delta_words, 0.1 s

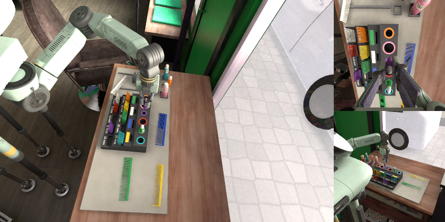R 8 644 491, 0 100 0, 100 0 -3, 13. Base. Camera 798, 13 81 57, 99 -16 0

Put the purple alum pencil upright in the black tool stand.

R left 1 down 13 near 13 tipaway 0 close 5 B500500500
